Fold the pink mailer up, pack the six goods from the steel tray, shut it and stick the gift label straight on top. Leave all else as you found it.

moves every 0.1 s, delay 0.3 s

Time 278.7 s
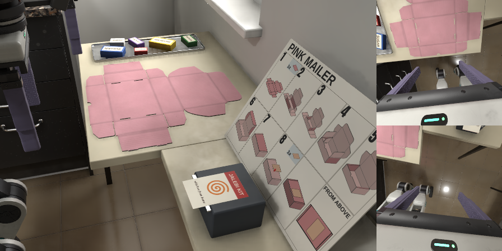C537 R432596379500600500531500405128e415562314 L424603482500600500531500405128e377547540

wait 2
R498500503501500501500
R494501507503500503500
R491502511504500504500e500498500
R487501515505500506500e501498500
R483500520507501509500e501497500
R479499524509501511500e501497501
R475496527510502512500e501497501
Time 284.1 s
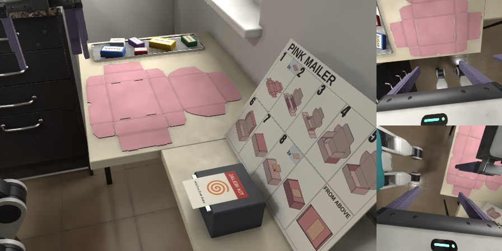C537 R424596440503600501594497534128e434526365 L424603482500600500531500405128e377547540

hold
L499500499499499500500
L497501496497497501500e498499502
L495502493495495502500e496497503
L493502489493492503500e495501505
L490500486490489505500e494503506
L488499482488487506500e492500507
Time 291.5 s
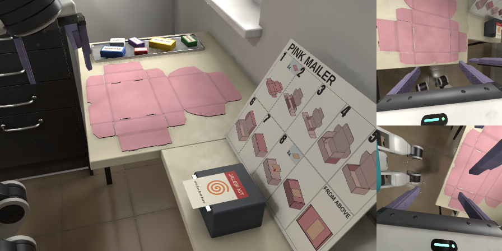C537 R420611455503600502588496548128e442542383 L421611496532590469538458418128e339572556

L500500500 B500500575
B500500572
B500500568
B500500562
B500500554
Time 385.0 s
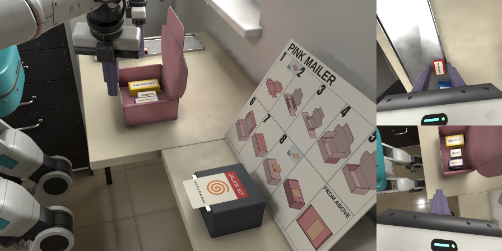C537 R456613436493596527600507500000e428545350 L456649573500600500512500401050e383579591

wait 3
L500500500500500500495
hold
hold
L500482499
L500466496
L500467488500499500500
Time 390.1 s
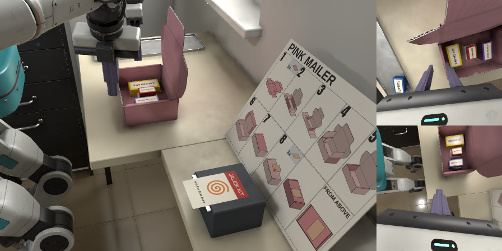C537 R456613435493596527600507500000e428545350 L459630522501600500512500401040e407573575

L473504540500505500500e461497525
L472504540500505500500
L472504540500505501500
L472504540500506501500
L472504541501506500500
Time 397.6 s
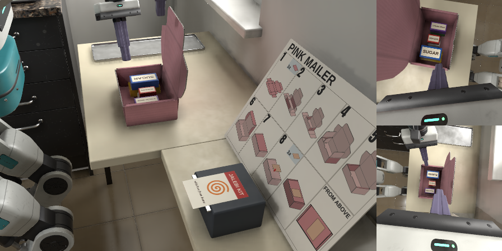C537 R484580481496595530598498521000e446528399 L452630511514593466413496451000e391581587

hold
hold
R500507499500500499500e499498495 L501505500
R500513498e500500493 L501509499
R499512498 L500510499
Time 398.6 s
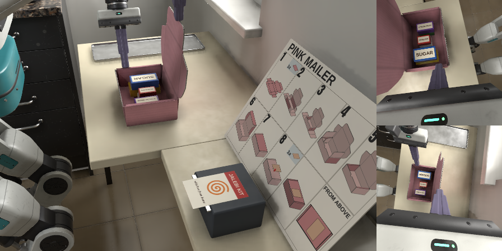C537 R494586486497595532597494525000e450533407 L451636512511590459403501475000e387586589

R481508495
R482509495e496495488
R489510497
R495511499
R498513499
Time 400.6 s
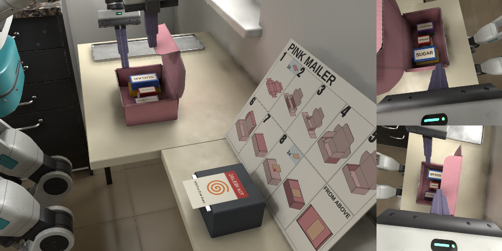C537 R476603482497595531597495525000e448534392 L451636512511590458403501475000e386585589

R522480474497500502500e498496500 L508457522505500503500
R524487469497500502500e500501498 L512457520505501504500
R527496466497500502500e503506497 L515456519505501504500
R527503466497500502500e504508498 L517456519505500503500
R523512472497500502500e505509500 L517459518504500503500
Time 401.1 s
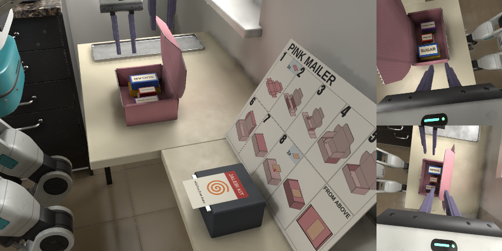C537 R484587473493596526597500525040e447531394 L452624519508593463403499475040e389579589

R519521479496500502500 L518465516504500503500
R515533486496500502500 L524477512504500503500
R511538491497500502500 L531490508505500502500
R506525495 L540503506505500502500
R502508498 L543510504504500502500
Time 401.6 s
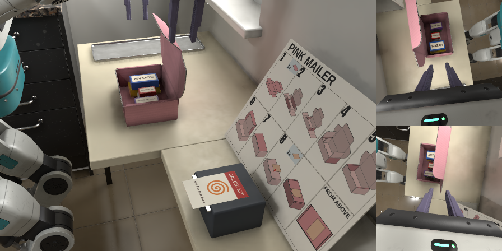C537 R497591457488597521597506525040e449536393 L462601529502596471403494475040e399565582

L528509502503500501500
hold
L502501501
hold
hold
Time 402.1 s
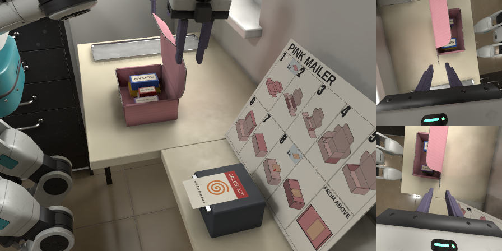C537 R500601454486597518596509525040e452541394 L480601532496597477404490476040e413560565

R497517503500502500484e500502496 L499518495500498500484
R494533506500503499472e501506492 L497533492501497499472
R495533506 L498533493501498500500
R496523504500501500500 L499523495500499500500
R498512503 L500513496
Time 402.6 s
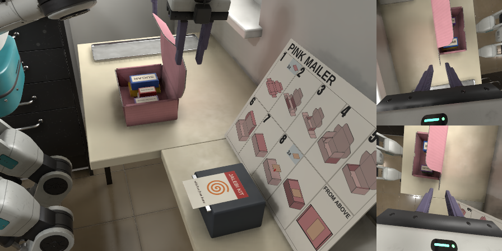C537 R500604455487597518597508524040e452541393 L480604531498597478404492474040e413562566

R499505501 L500506499
R500502500
hold
hold
R500499500500500500488 L500500500500500500488
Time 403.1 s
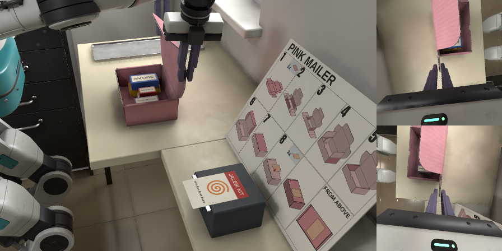C537 R498615457488598518597508522012e453545391 L480615529498598478404492472012e412568568

hold
hold
hold
hold
hold
hold
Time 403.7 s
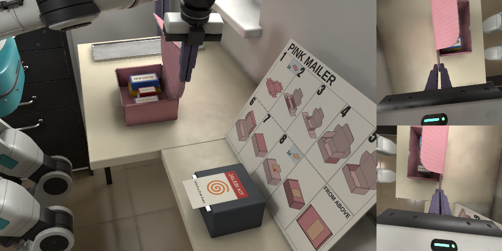C537 R498615457488597519597508522002e453545391 L479615529498598478404492472002e412568568

hold
R494500500500510498507 L496500498501490498507e491499511
R489500499499521496500e489486479 L490500496502479496500e484499520
R484500499500529495500e486480477 L486500493502471495500e481501522
R482501501500534495500e485479481 L485500491502466496500
R481502503501537496500e486482487 L485501488501464496500
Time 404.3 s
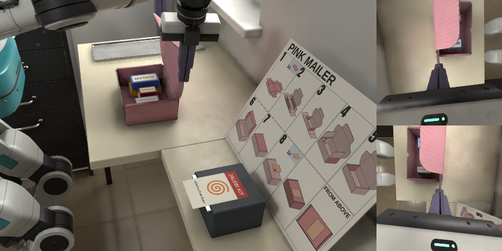C537 R496615456492598520599506511002e452544389 L478615528502598480408494462002e411568570

R481502504502538496500e490487492 L486502486500463495500
R482503506502538497500e495493497 L488502485499462495500
R484503508503537497500e497491506 L490502484499462495500
R486503510504538497500 L492503483498462495500
R487503511505538497500e501490519 L494503483497463494500
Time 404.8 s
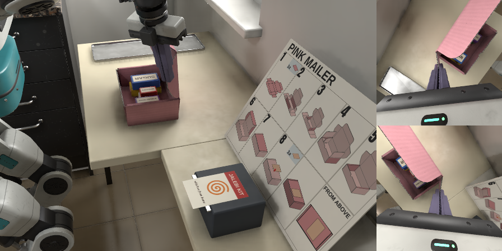C537 R487616458517597519584496446002e444534379 L470616523524597491452504413002e402568580

R490504512506536496500e503493522 L496503484496465494500
R491504511506532496500e501490524 L498504485496469494500
R491507505506519494500e498491515 L494507490498481492500
R489511499505506491500e497495504 L490511494501494490500
R489513497503501492500e502504499 L488513497501500491500
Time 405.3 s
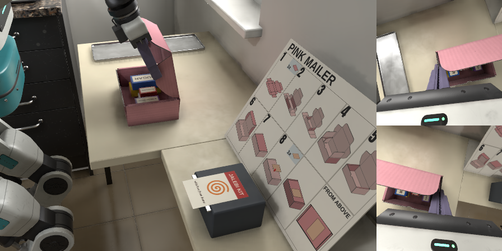C537 R480617464535593510529499404002e443528387 L467617514536593508521501402002e407567575

R490515497502500494500e508512499 L489515497501501493500
R491518496502499493507e509512502 L490519498502501494500
R491521496501498492500 L490521499503503493507
R493521495498495493500 L492522501505506494500
R496519494496493494500e509515507 L494520502506507497500
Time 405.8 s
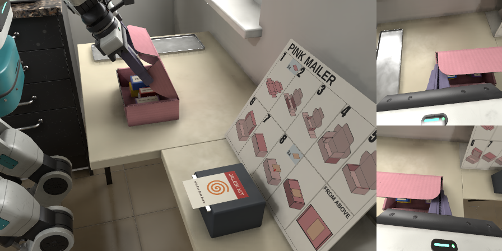C537 R474622464553584513519503402003e444527390 L462622511553583515531497405003e407570574

R499512497497496496500e507512504 L497513502504505499500
R500507499498499500500
hold
hold
hold
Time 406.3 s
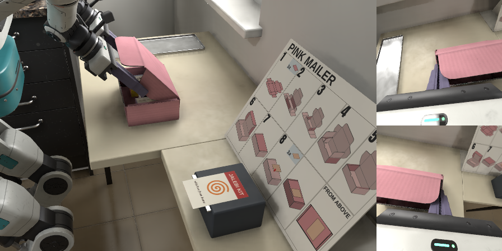C537 R471629462564575517527498404003e448533394 L459629512564575517523502403003e406575575

hold
R500503500499500501515 L500504501500500503490
R500503500500500500512
hold
R499502499499500502500
R492499497497500507500
R484494494496500512500
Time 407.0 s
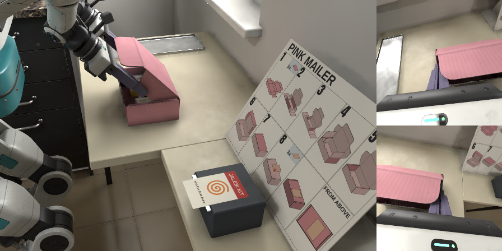C537 R471629462564575517527499404003e448533394 L459629512564575517523502403002e406575575

R480492492496500515500
R481491489496500516500
R490487479496500516500
R499481471496498515540
R504472478496488511540
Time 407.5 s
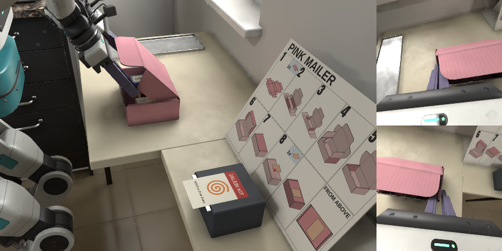C537 R464627459549586512527498404015e445529389 L459629512563576517523502403002e406574575

R506464489496477507540
R507462494496473506540
R507463497496472505531e492502486
R507469505497471505500e500499500
R507476514497471505500e509499513
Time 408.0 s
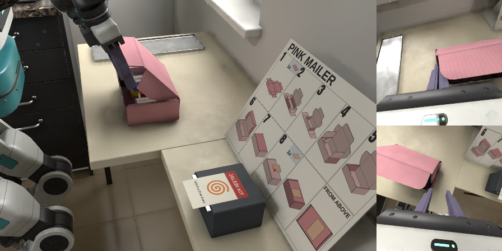C537 R464611449526595514549499413055e436530368 L459629512563576517523502403002e406574575

R507486525496471505500e517498528
R506493534496471505500e521499538
R504500539497472505500e522502542
R501506539498472505500e521506543
R498513537498471504500e519510544
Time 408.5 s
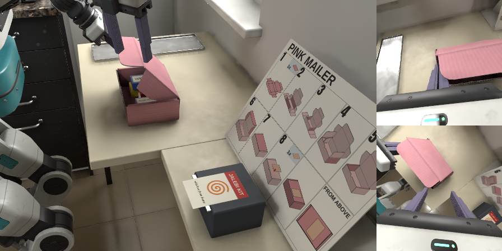C537 R467598456507598517588502452075e438530371 L459629512563576517523502403002e406574575

R497517536498471504500e517514545
R496519536498472505500e514516548
R495519533498474504500 L501504500500501501515
R496519520499484502500 L500503500500500500512
R498518506500495500500 L500503500500500500500
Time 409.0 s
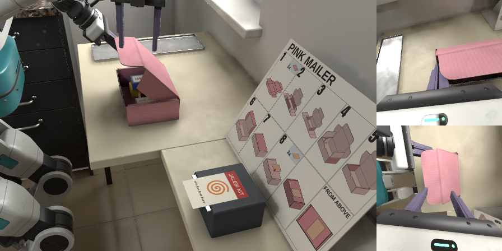C537 R467603478488599511599511506075e449535396 L459629512563576517523502403002e406574575

R500511499 L500502500500500500500
L499501499499500502500
L493496498498500508500
L484492496497500513500
L479489496496499515500
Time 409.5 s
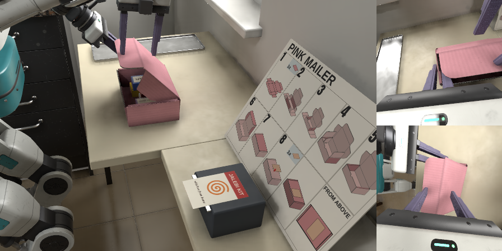C537 R466611485483598506596514525075e453541409 L458630512564575517523502403014e406575575

L478489501496499516500
L480485514496500517500
L486484527495500516486
L505491535491501511500
R500500500 L524500537487501507500e464505526
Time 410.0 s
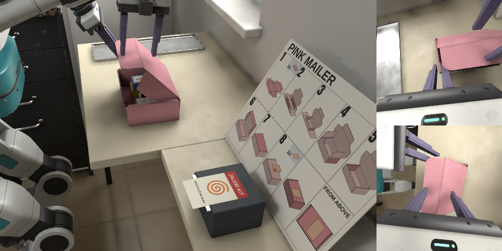C537 R466611485484598507596514525075e453541409 L448625511544589512522502403014e405572576

L532506533486501505500
L535508525486501503500
L539511515486500503500
L543513507486500503500
L545515501486501503500
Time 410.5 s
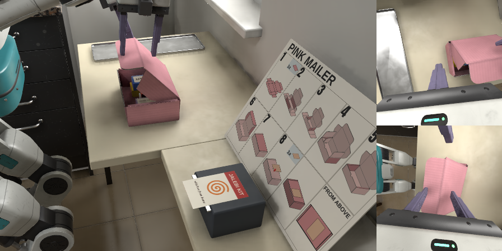C537 R465611485484598507596514525075e453541409 L457623529528596491521485403000e389572589

L545516497486501504500
L541516488486500504500
L534516479486500503500
L525516468486501503500
L519515458486501503500e521512474
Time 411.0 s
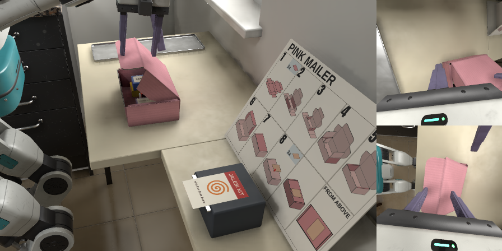C537 R465611485484598507596514525075e453541409 L481631531519591464523460411000e397580583

L514515451485501504500
L511514449484500504500
L505513448484500504500
L499511452486501504500
L498506471492500502500
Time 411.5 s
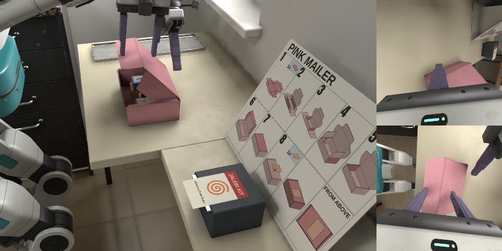C537 R465611485484598507596514525075e453541409 L493639510511578439526438426000e410587567

L500501491
hold
hold
R497510499500501499500 L497501498500501500500
R496520498500502498500 L495501496500502500500
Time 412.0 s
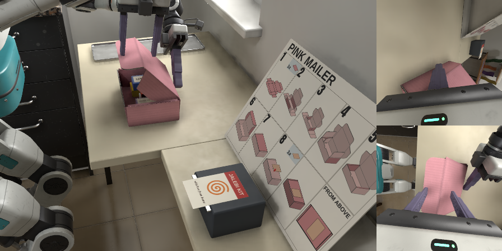C537 R465611485484598507596514525075e453541409 L493643494508568427529428437000e414595558

R497524498501501495500 L496500497
R500523499502500492500e500499492
R502520500503500491500
R505517501502500491500
R507513501502500491500
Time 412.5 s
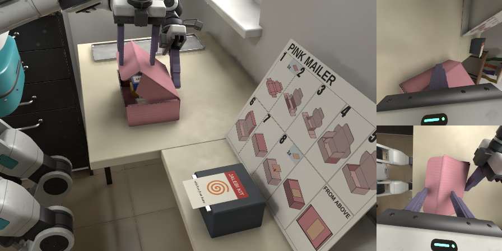C537 R464620484489599508597508523075e454543407 L491643493507568427527428436000e413596558

R507510501502500491500
R504509500502500492500
R501509500502500493500
R499510500501500495500
R498510499
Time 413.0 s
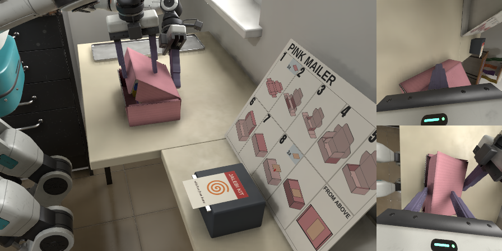C537 R466627484506599512597492523076e453541404 L492643493507568427527428436000e413595558

R498510499499499504500e501503503
R497511499498499511500e504511505
R497513499497500514500e507519507
R498514500496500514500
R498515500497500511500
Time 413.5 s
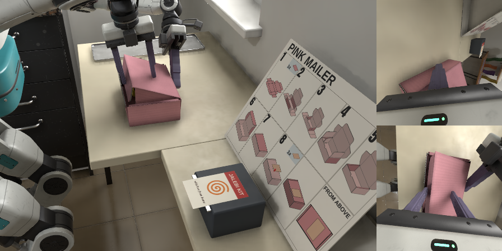C537 R465631484508599513597489523076e453541404 L492643493507568427527428436000e413595558

R499512500499500507500
R499508500
R499507500499500502500
hold
hold
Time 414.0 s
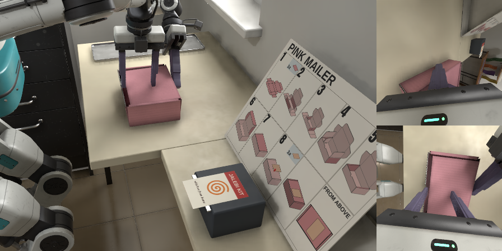C537 R464636484491599509597507523075e456549407 L492643493507568427527428436000e413596558

R502493493502499502475 L502498504502508496500
R506481485505499502500 L505495508504514491500
R512481474508499501500e496497456 L506492509505515489500
R517489464511499500500e493505443 L504492510506516488500
R522495455514498500500e487514432 L504492510506516488500
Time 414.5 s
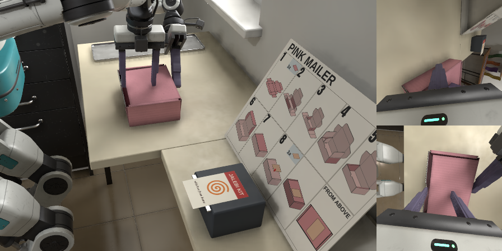C537 R465633482491599510597507524075e456549405 L492642494505569428519428433000e414595557

R524496450516498500500e479518429 L502492509506515489500
R525496448516499499500 L500491508506515489500
R524496448516499499500 L499490508505515489500
R525496448516498499500 L499491508505515489500
R525496448516498498500e471520463 L498490507506515489500
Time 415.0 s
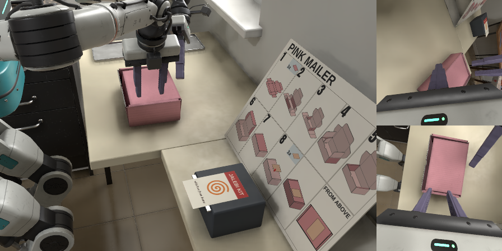C537 R476628459491593535596499527050e449553373 L494638499500576435482436426000e419587552

R524496448515498497500e473515471 L496490506506515489500
R522497448513499496500e477512478 L495490506506515489500
R520499447510499493500e478511481 L494491506505515489500
R518500445508498490500e478509483 L494492505505516489500
R517500443507499488500e479507485 L492494503505516489500
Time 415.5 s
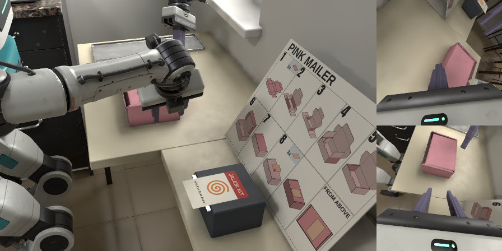C537 R489626429493579561595487528050e433565348 L493632503500582443447451430000e419583553

R517501442506499487500e482505488 L491495502505515489500
R517501441505499487500e487504492 L490497501506515489500e492497514
R517501442505499487500e493504496 L489498500506515489500e492496514
R515501446505499487500e499504499 L487498499505515489500
R512503452505499489500 L487499499505516490500
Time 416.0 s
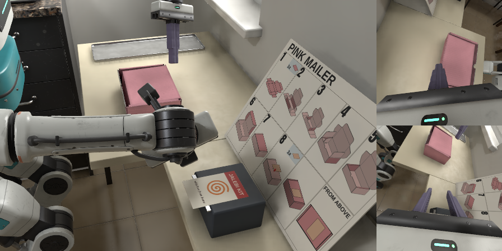C537 R499626397507569572589463526050e421570339 L489628505503587452420473446000e416581560

R505509462503500492500 L487500499505516490500
R498515473502500494500 L488500499505514490500
R497510486 L492500499503508494500
R499503496
hold
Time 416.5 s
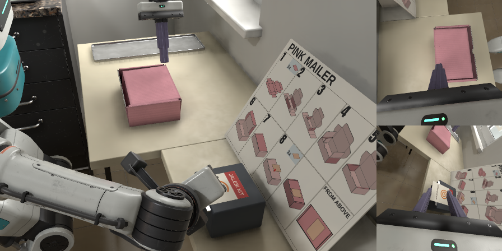C537 R504628371519560578580444523050e421573339 L482628505509591460404496471000e412580567

L499500500
hold
R500502502
R503509512
R506515521e502508502
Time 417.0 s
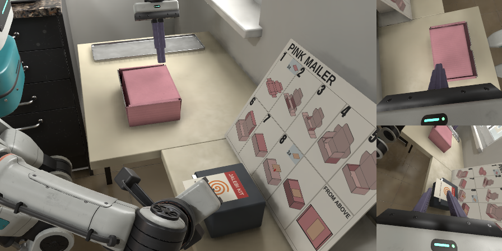C537 R504630369520559578579443523050e421574339 L480628505510591461403500475000e410581569

R508512520e503509503
R508505514e506507504
R505497507e502502502
R502493502e498499499 L500501500500501500500
R502489500
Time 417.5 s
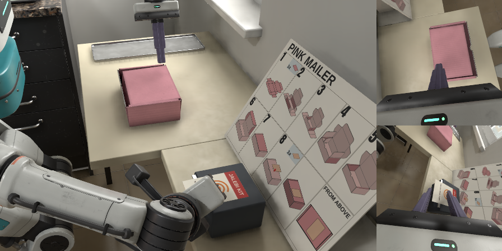C537 R507635376520559578579443523050e422576340 L480628505510591461403500475000e410581569

R501488500500500500460
R498492499500500500460
R495497498500500500460
hold
R499500500
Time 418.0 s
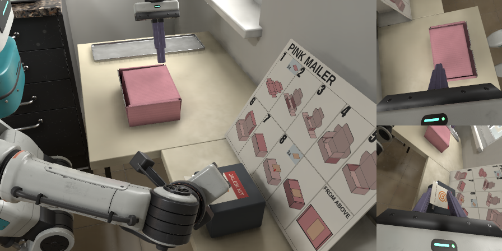C537 R508630377520559578579443523050e422576340 L480628505510591461403500476000e410581569

R500500500500500500472
hold
hold
hold
hold
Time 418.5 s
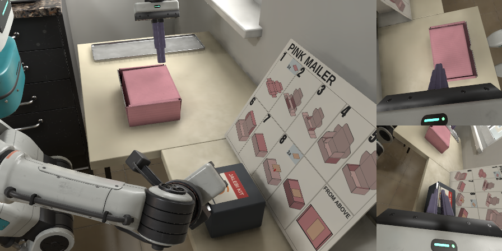C537 R506630377520559578579443523009e421576339 L480628505510591461403500476000e410581569

hold
hold
R505491502
R509483503
R513478504
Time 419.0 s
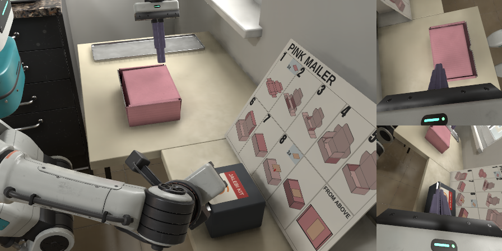C537 R506630377520559578579443523000e421576339 L480628505510591461403500476000e410581569

R513478505
R512476504
R511476504
R512474503
R511473503
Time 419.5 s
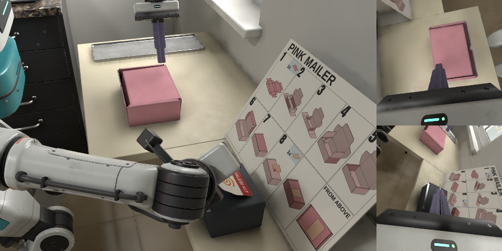C537 R512620379520559578579443523000e424574341 L480628505510591461403500476000e410581569

R506483502
R502495501
hold
hold
R492500519 L500500499
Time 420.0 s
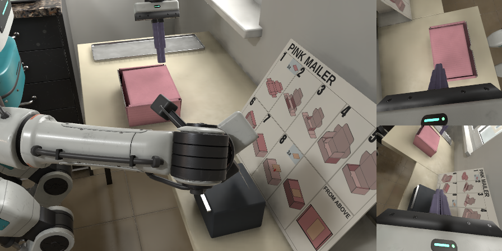C537 R516608380520559578579443523000e430571346 L480628505510591461403500476000e410581569

R483500538 L500500499500499500500
R478499545500501500500
R478499546e478497486
R478500546e484496491 L500500500
R478499546
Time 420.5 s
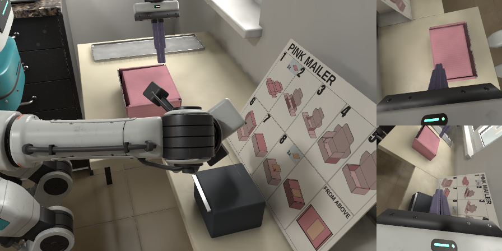C537 R512608391520559578579443523000e425572342 L480628504510591461403500475000e410581569

R478500546
R479499547
R479499546501501500500
R478499546
R478499546
